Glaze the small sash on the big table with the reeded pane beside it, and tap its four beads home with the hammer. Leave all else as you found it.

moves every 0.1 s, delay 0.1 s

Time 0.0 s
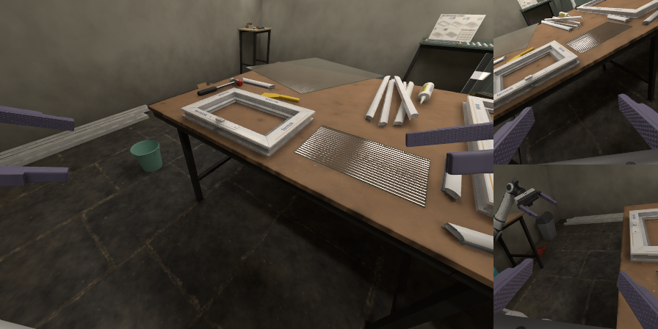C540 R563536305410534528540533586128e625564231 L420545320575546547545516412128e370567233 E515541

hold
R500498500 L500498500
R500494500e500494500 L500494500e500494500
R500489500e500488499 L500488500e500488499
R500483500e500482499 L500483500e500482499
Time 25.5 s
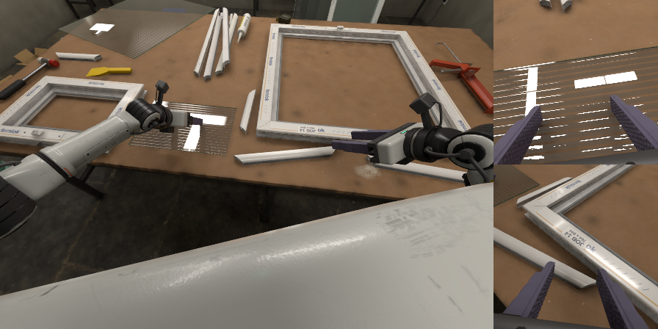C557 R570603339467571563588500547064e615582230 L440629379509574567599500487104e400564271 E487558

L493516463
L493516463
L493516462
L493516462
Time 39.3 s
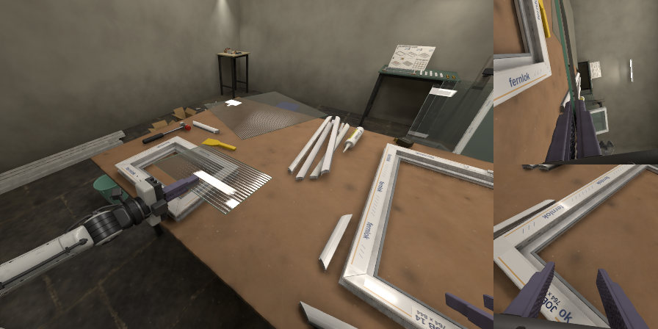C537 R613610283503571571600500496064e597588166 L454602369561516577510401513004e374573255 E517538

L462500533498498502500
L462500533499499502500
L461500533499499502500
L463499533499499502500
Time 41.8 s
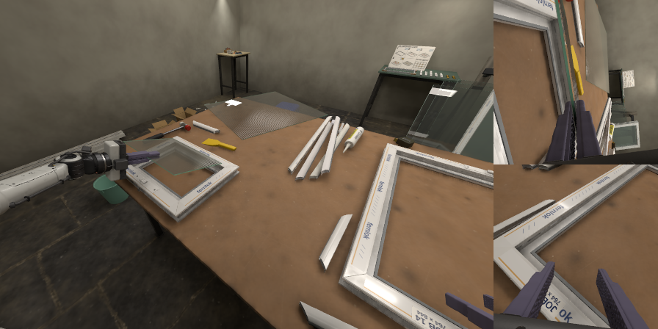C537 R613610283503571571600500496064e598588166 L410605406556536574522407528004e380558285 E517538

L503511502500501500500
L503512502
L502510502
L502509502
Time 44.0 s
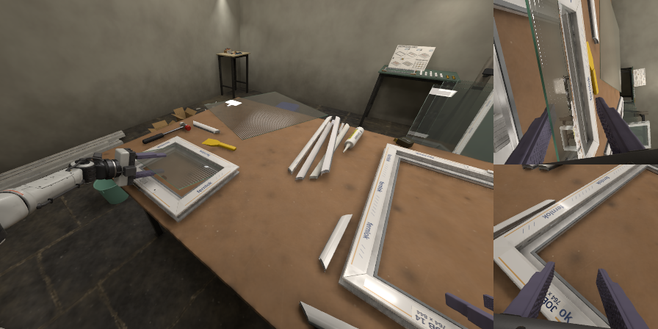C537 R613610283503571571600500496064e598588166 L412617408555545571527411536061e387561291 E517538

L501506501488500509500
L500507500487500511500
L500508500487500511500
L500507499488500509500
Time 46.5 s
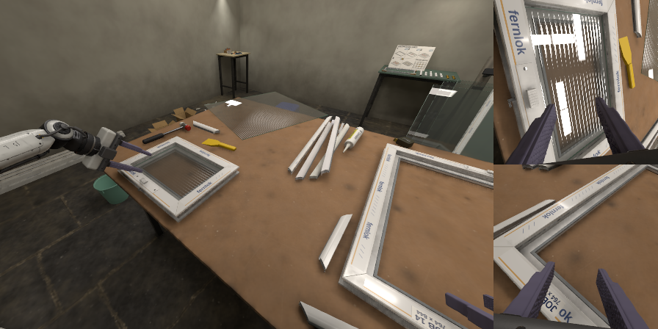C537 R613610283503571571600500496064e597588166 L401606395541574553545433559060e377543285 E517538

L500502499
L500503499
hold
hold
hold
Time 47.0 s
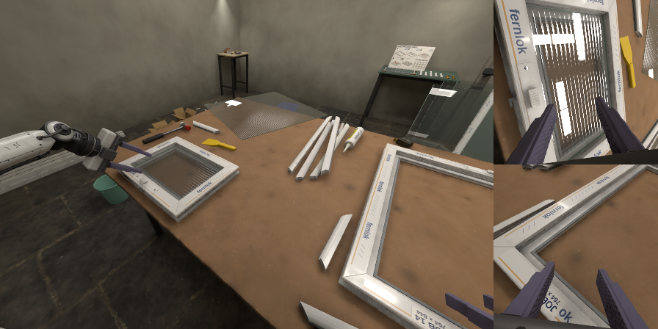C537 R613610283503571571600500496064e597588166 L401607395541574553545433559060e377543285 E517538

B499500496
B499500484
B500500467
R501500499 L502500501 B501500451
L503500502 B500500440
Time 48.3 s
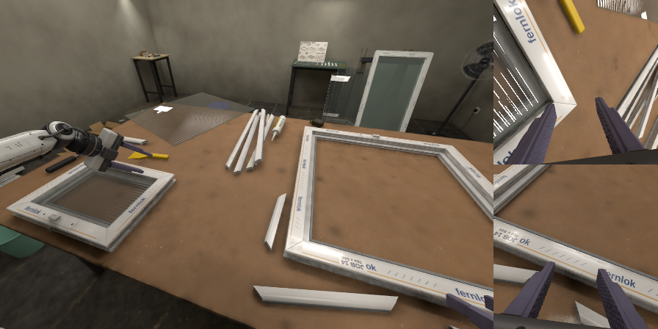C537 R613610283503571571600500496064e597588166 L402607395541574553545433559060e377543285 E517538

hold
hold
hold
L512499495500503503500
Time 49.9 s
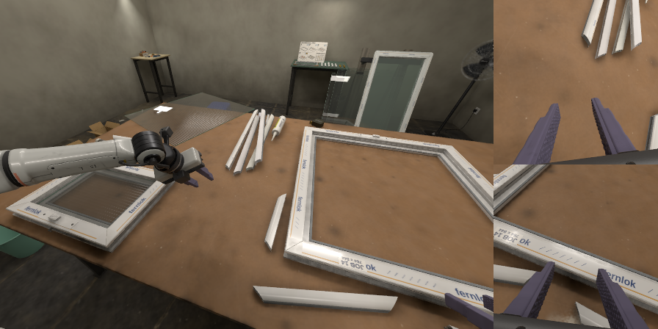C537 R613610283503571571600500496064e597588166 L471610369524582552594467510048e388543298 E517538

L558510480508514511500e537511528
L558512479509513511500e541513527
L558512480510513510500e546513525
L558514480510513509500e550513522
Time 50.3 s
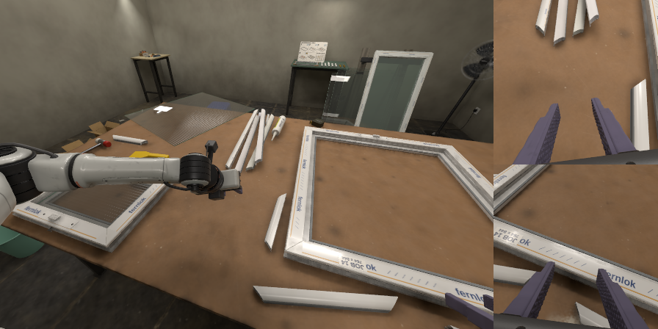C537 R613610283503571571600500496064e597588166 L494615361522579557598481490048e406548310 E517538

L557516481510513508500e554514518
L554517482509512508500
L549515484509511507500
L538512487507508505500
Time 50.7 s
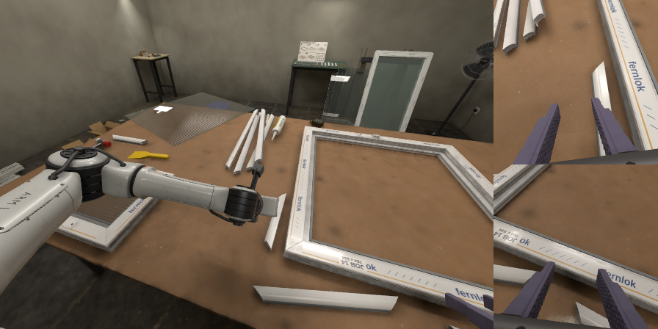C537 R613610283503571571600500496064e597588166 L517622353523573564595496471048e429555316 E517538

L526509491505506503500
L513505495
L504502498
hold
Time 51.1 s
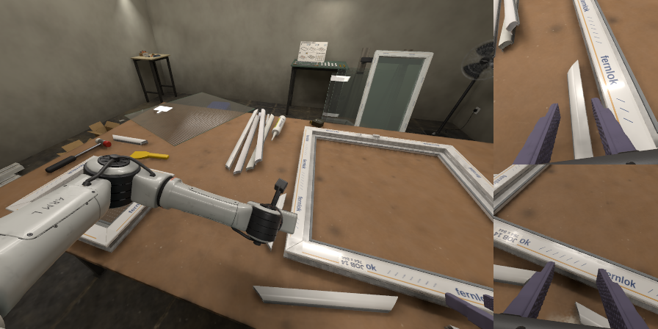C537 R613610283503571571600500496064e597588166 L525624351524571566594500465048e436557316 E517538

L500500501500500500500
L500500500
L500501500
L501507503
L502514507
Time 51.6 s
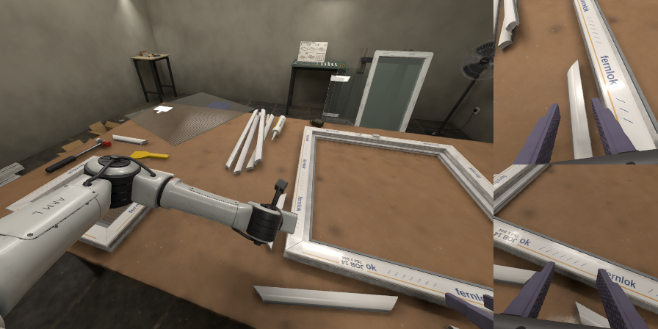C537 R613610283503571571600500496064e597588166 L525626351524571566594500466048e436558316 E517538

L503518507e505504499
L503519507e505506498
L502517506e504509497
L501515504e503507498
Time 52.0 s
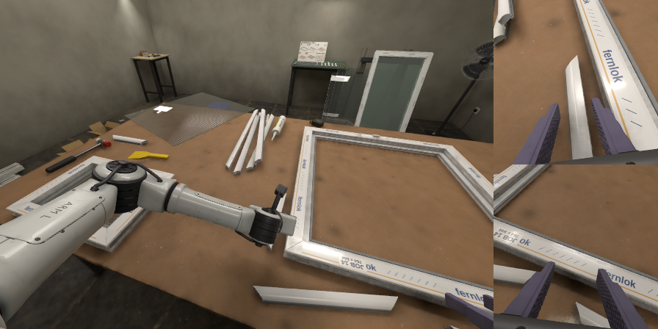C537 R613610283503571571600500496064e597588166 L526634354524571566594500466048e439561315 E517538

L501508502
L500502500
hold
L499500500500500500460
L500501500500500500460
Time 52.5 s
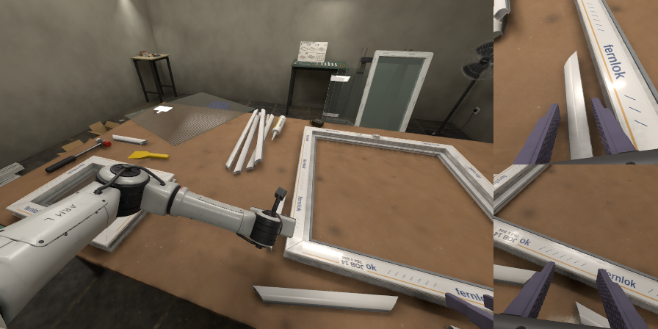C537 R613610283503571571600500496064e597588166 L526635355524571566594500465048e439562314 E517538

L500500500500500500460
L500500500
hold
L500500500500500500470
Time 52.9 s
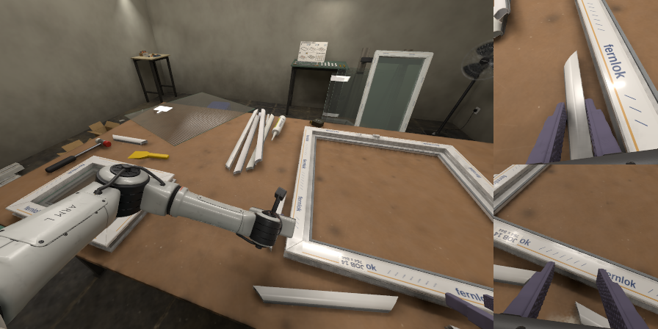C537 R613610283503571571600500496064e597588166 L526635355524571566594500465029e439562314 E517538

hold
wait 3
L500487500
L498472501
L488462502
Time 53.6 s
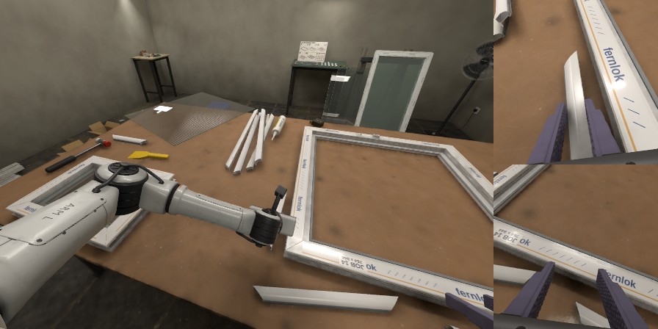C537 R613610283503571571600500496064e597588166 L526630355524571566594500465029e438559315 E517538

L475460503
L458470505e457477499
L444482506499499501500e446479493
L438490507e440485485
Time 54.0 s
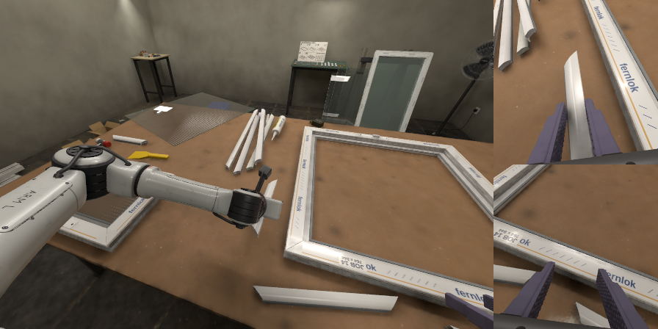C537 R613610283503571571600500496064e597588166 L509617357524571566594500466029e420550315 E517538

L437493507499499500500e442486479
L438494508499499500500
L437496507
L437496507499499501500
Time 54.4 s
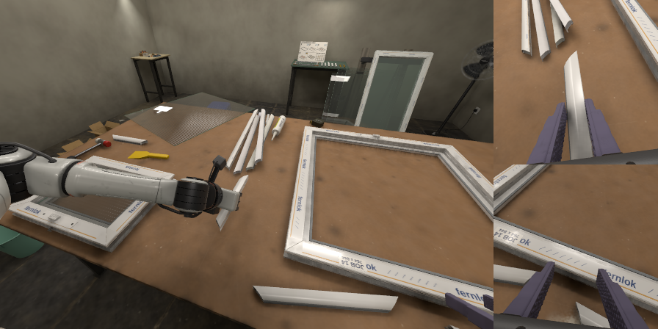C537 R613610283503571571600500496064e597588166 L481614360524572565594500466029e394544303 E517538

L437497507
L437498508e462489459
L437499507499499501500e466488458
L437500507
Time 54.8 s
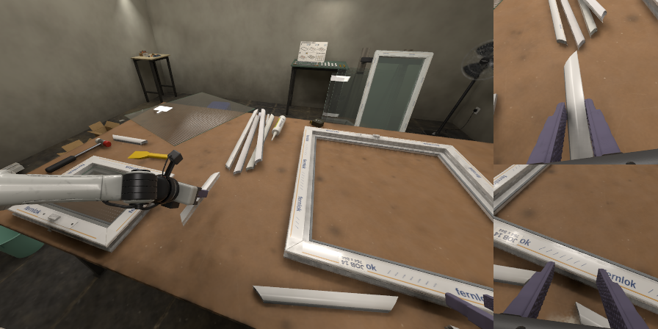C537 R613610283503571571600500496064e597588166 L454613363522573565594500467029e376540285 E517538

L437501507499499500500
L437502507499499500500
L437503507499499501500
L437504507
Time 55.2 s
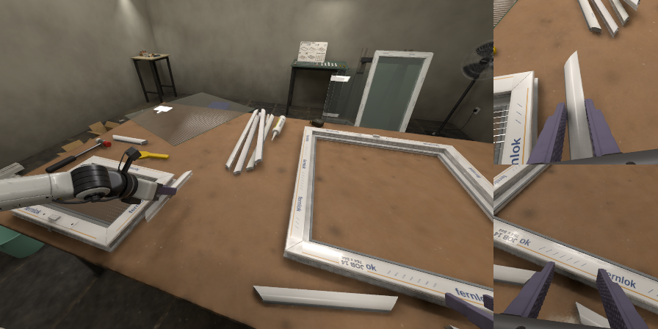C537 R613610283503571571600500496064e597588166 L423614366521574564595500469029e368538268 E517538

L438505507499499501500
L440507507
L446507506
L458505505500499501500
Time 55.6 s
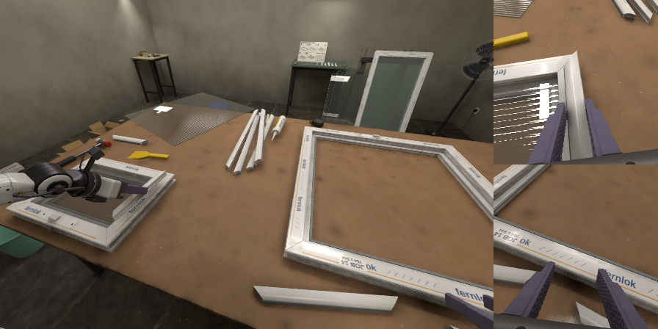C537 R613610283503571571600500496064e597588166 L400617369521575563595500469029e365536260 E517538

L471504503
L486502501
L496501500
hold
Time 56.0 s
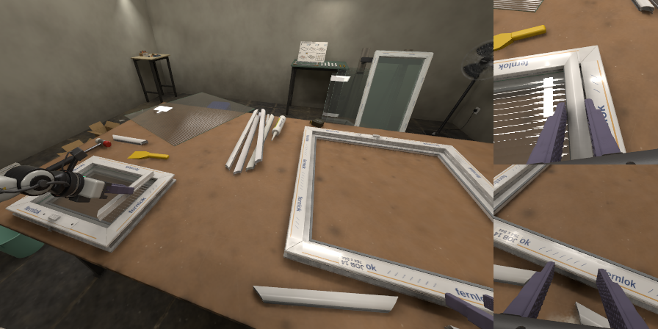C537 R613610283503571571600500496064e597588166 L392618369519575563596501470029e365536260 E517538

hold
L501506499500501499500
L501511498
L500513498
L500512499
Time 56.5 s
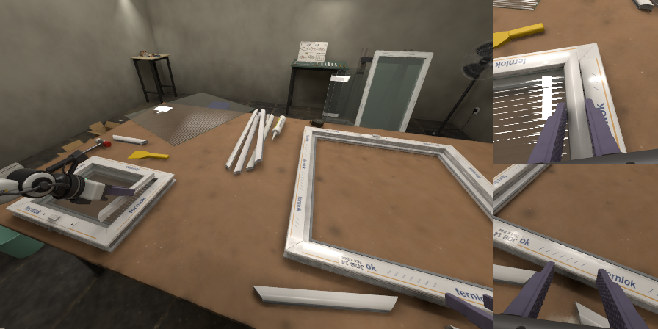C537 R613610283503571571600500496064e597588166 L393621369521575563595500470029e366536261 E517538

L500511500
L501509501
L504505503
L505502505500500499500
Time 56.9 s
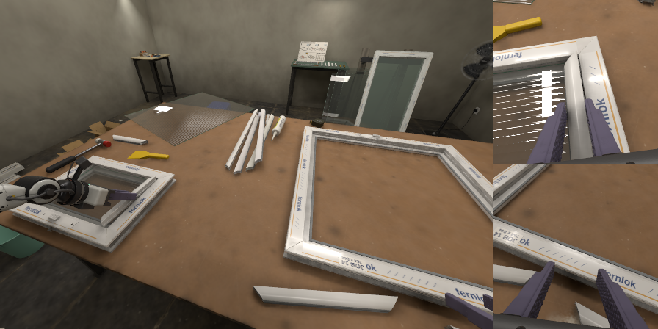C537 R613610283503571571600500496064e597588166 L393625369520575563595500469029e366537263 E517538

L504501504501500499500
L502502501503501499500
L502503500504501499500
L502503500504500499500
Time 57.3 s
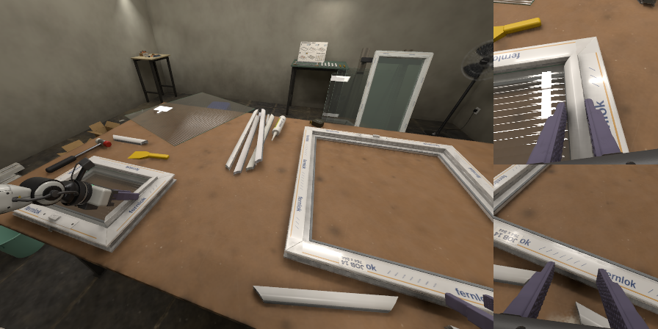C537 R613610283503571571600500496064e597588166 L394626370521573565595499469029e366537264 E517538

L502501500502500499500
L501500499500501499510
L501500499500501499506
hold
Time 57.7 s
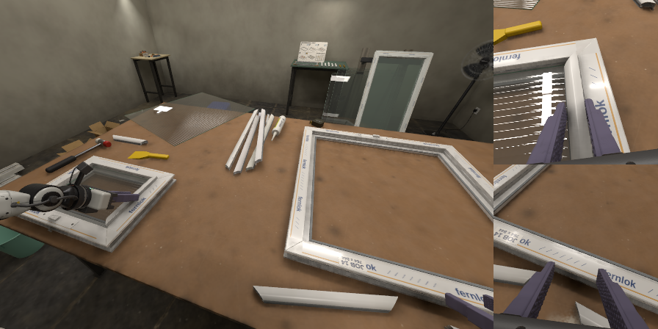C537 R613610283503571571600500496064e597588166 L394627370522571567595499470029e366537263 E517538

hold
L501499500
L500493500
L500484500500500500507
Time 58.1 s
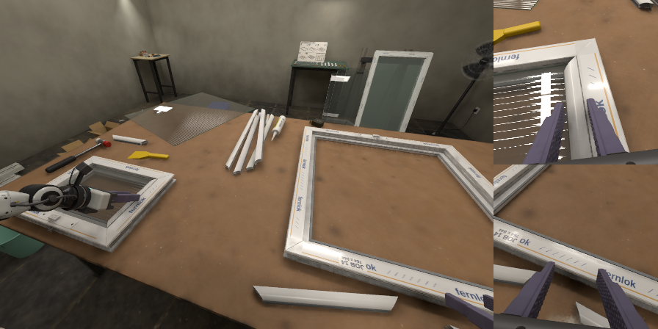C537 R613610283503571571600500496064e597588166 L394626370523571567595499469035e366537263 E517538

Re500500499 L500477500e496500487
L500474500500500500509
L500477500
L500484499
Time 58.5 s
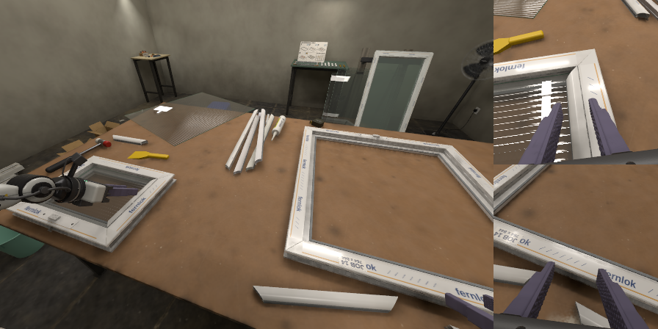C537 R613610283503571571600500496064e597588166 L394616370523571567595499469044e365537258 E517538

L500491500
hold
hold
hold
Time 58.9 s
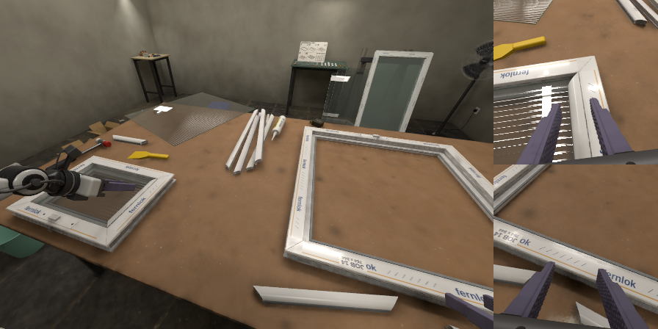C537 R613610283503571571600500496064e597588166 L394613370523571567595499469044e365536257 E517538

L512499495500503500500
L525497488500506500500
L538496481500509501500
L547496477500512500500
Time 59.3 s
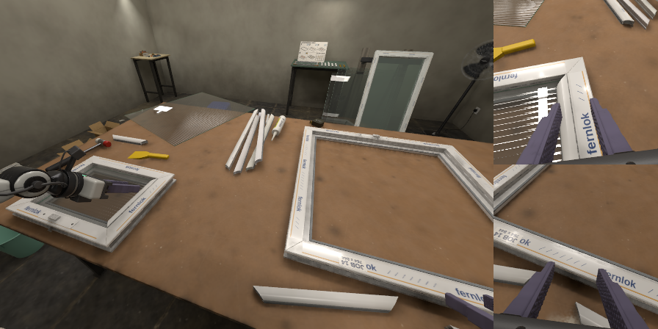C537 R613610283503571571600500496064e597588166 L404612365528571565592499461044e364536255 E517538

L553496474500513500500
L556496472500514500503
L558497472500514500500e500502503
L557499472500514500500e501503507
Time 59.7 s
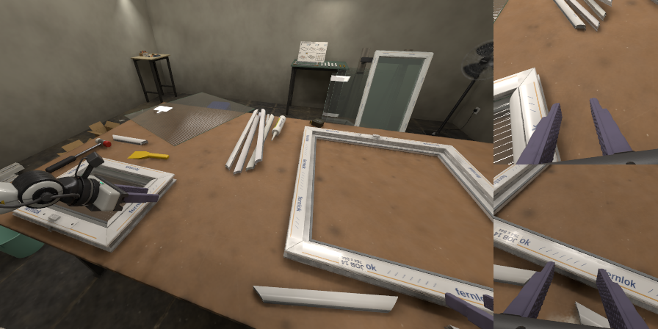C537 R613610283503571571600500496064e598588166 L428610353540571558583500444044e364535254 E517538

L557500472500514499500e502503512
L557501471499514499500e503502517
L557502471499514500500e506503521
L556503472500515500500
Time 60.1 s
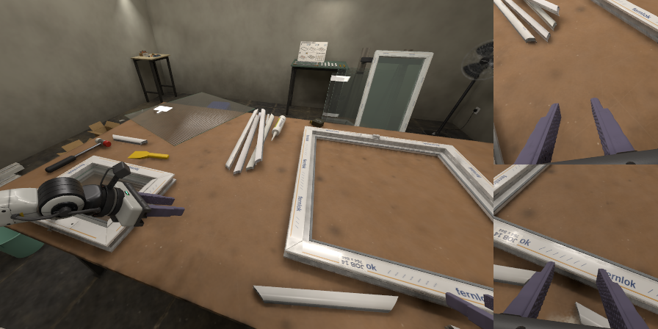C537 R613610283503571571600500496064e598588166 L452610341551571549569500428047e366536261 E517538

L556503472500515499500
L556504471500514500500
L556504471500514500500e516506539
L556504471500514500500
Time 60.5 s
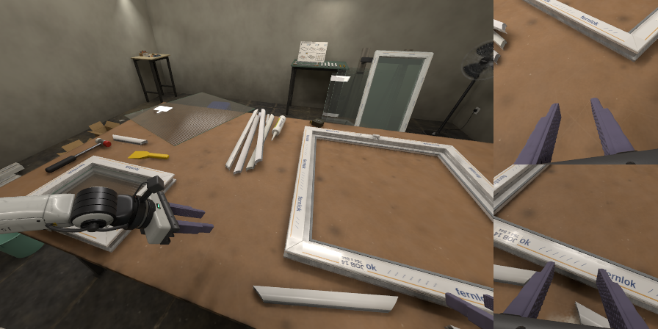C537 R613610283503571571600500496064e598588166 L477612329560571537552500415047e371539276 E517538

L555505471500514500500
L554507470499514499500
L554506471500514499500e536512541
L554507472500513500500
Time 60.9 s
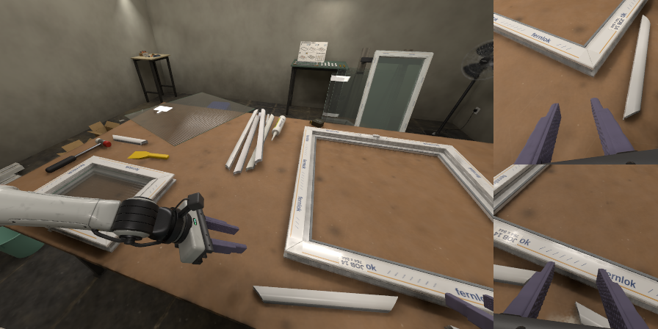C537 R613610283503571571600500496064e598588166 L501615316567571523533500406047e385544294 E517538

L554508472500513500500
L554509471500514500500e549516533
L553510471500514500500e552513529
L552511471500514500500e554512524
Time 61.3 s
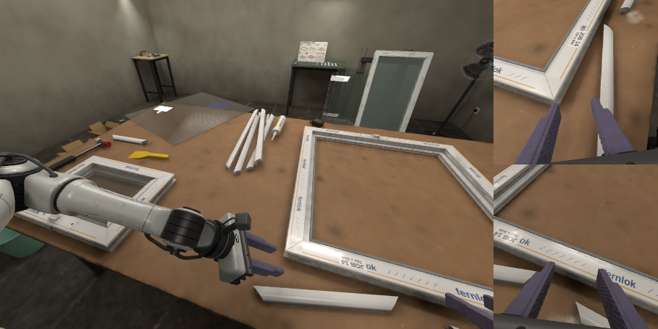C537 R613610283503571571600500496064e598588166 L525619303570571509513500401047e406551309 E517538

L549512473500513499500e552511518
L544511476500511499500e548509513
L534508481500509500500
L523505487500506500500
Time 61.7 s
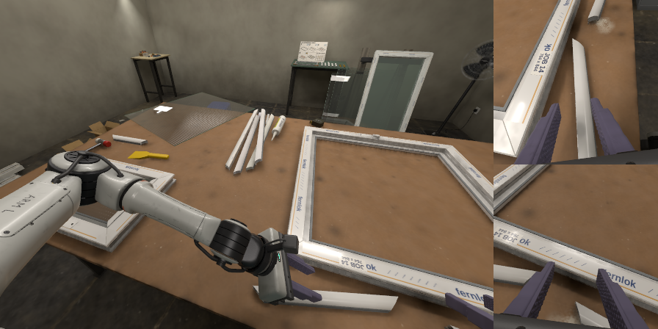C537 R613610283503571571600500496064e597588166 L545624292570571496495500400047e427554315 E517538

L512502494
L503501498500501499500
hold
hold
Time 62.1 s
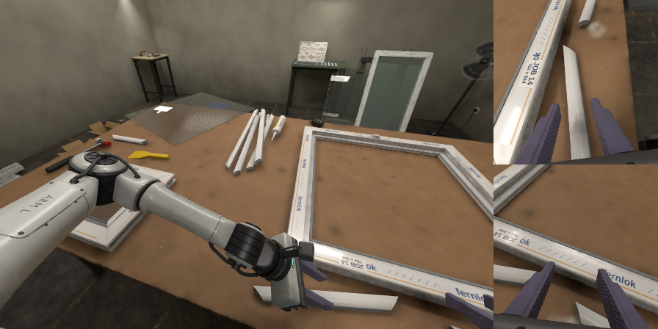C537 R613610283503571571600500496064e598588166 L547624291571571495493500400047e430555316 E517538

hold
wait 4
L504507501
L508514501
L509518500
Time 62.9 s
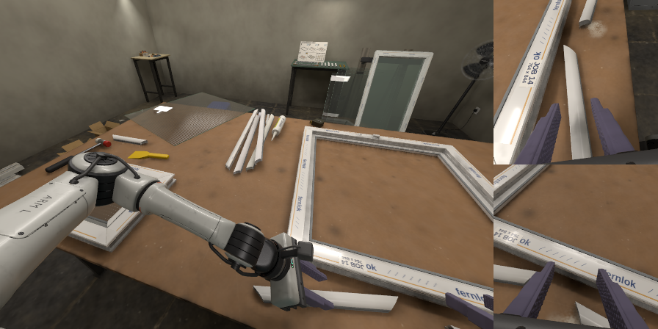C537 R613610283503571571600500496064e598588166 L548626292571571495493500400047e432558315 E517538

L507519499
L505518499e509510497
L505514500
L503508500
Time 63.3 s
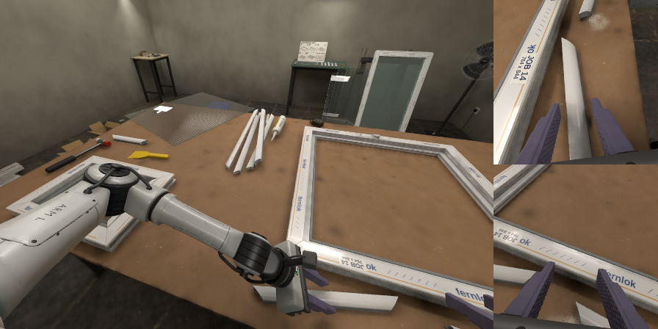C537 R613610283503571571600500496064e598588166 L551634291571570495493500400047e435562314 E517538

L500503500
hold
L500500500500500500460
L500500500500500500460
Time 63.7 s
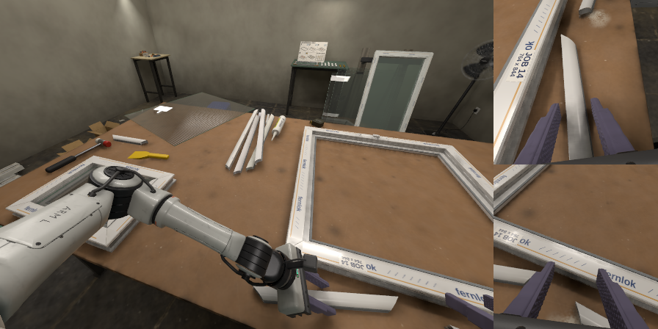C537 R613610283503571571600500496064e597588166 L551635292571570495493500400047e435563314 E517538

L500500500500500500460
L500500500500500500462
hold
hold
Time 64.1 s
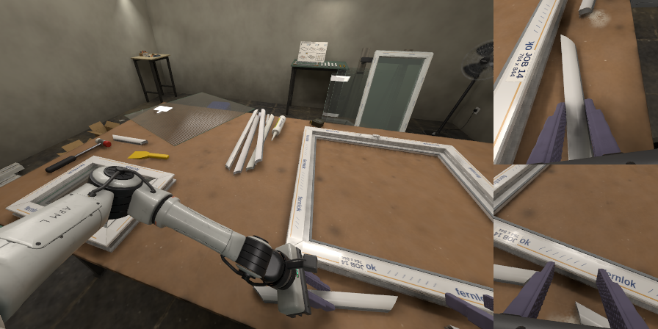C537 R613610283503571571600500496064e597588166 L551635292571570495493500400029e435563314 E517538

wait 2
R510499500500501500500
R522498499500502500500 L500498500
R534497499500503500500 L500487500
R541497499500503500500 L499474502
